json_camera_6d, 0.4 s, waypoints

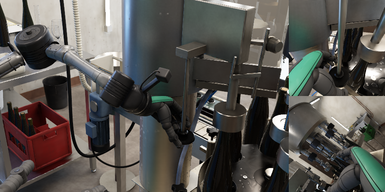R -102 104 431, 52 -43 74, 85 20 -48, 96, tips 15 -12 123, 21 106 124, 4 106 125, -13 107 122, -28 104 102. L 92 91 881, 55 81 21, -29 43 -85, 74, tips 15 -2 124, 21 -91 125, 4 -91 125, -13 -91 122, -28 -93 108. Camera 1680, 1 -89 -45
{"right": {"position": [-0.102, 0.104, 0.431], "rotation": [-0.058, -0.883, -0.465, 0.854, 0.197, -0.481], "gripper": 0.096, "thumb": [0.015, -0.012, 0.123], "index": [0.021, 0.106, 0.124], "middle": [0.004, 0.106, 0.125], "ring": [-0.013, 0.107, 0.122], "little": [-0.028, 0.104, 0.102]}, "left": {"position": [0.092, 0.091, 0.881], "rotation": [0.780, -0.409, -0.474, -0.295, 0.428, -0.855], "gripper": 0.074, "thumb": [0.015, -0.002, 0.124], "index": [0.021, -0.091, 0.125], "middle": [0.004, -0.091, 0.125], "ring": [-0.013, -0.091, 0.122], "little": [-0.028, -0.093, 0.108]}}

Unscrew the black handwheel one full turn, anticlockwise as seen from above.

{"right": {"position": [-0.102, 0.105, 0.431], "rotation": [-0.058, -0.883, -0.465, 0.854, 0.197, -0.481], "gripper": 0.096, "thumb": [0.015, -0.012, 0.123], "index": [0.021, 0.106, 0.124], "middle": [0.004, 0.106, 0.125], "ring": [-0.013, 0.107, 0.122], "little": [-0.028, 0.104, 0.102]}, "left": {"position": [0.092, 0.092, 0.881], "rotation": [0.781, -0.411, -0.471, -0.291, 0.428, -0.856], "gripper": 0.051, "thumb": [0.015, -0.016, 0.124], "index": [0.021, -0.077, 0.125], "middle": [0.004, -0.079, 0.126], "ring": [-0.013, -0.079, 0.122], "little": [-0.028, -0.080, 0.109]}}
